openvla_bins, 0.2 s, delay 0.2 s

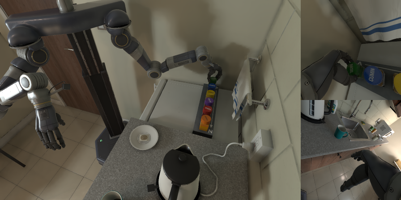R -374 145 671, 7 70 71, 32 66 -68, 96, tips 15 -12 123, 21 106 124, 4 106 125, -13 107 122, -28 104 102. L 415 -139 1045, 7 70 71, -93 30 -21, 40, tips 15 -18 124, 24 -73 125, 6 -73 125, -9 -40 58, -21 -40 53. Base. Camera 791, -7 -70 -71

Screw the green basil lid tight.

128 128 128 128 128 128 255 128 128 128 128 128 128 128 128 128 128 128 128 128 128 128 128 128 128 132 165 164 113 128 136 129 128 124 129 128 125 129 128 129 129 127 128 128 128 128 128
